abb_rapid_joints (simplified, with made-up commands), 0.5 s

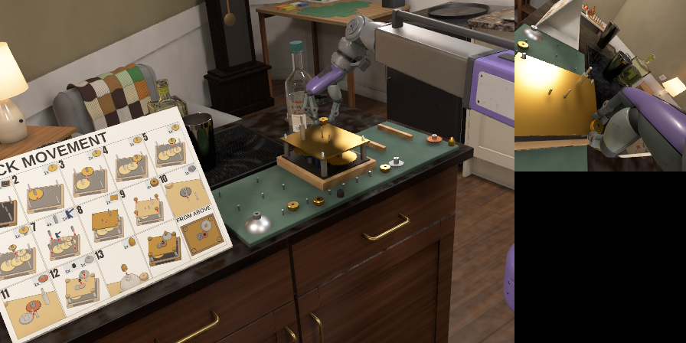R joints -12 93 264 34 -79 -70, 786 263 102, 1 0 -100, 18 98 0, 21, tips 16 28 122, 24 64 123, 6 65 123, -8 31 78, -18 32 70. Torso joints 710. Base. Camera -411 626 599, 88 -13 -45, -21 -97 -12
MoveAbsJ [-11.7,93.4,264.3,34.2,-79.3,-70.1], v10, fine, tool0;
g_MoveTo 21.0;
Set_thumb [15.7,28.5,121.9];
Set_index [24.0,63.9,123.1];
Set_middle [6.3,65.1,122.7];
Set_ring [-8.3,31.4,78.0];
Set_little [-18.0,32.3,70.3];
Set_torso [709.9];
Set_base [0.0,0.0,0.0];

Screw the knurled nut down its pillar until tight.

MoveAbsJ [-14.8,93.7,207.1,18.4,-61.4,-31.6], v500, fine, tool0;
g_MoveTo 2.3;
Set_thumb [17.1,48.4,115.3];
Set_index [21.7,52.8,120.9];
Set_middle [5.5,54.9,119.0];
Set_ring [-8.2,29.7,71.3];
Set_little [-15.5,30.4,63.3];
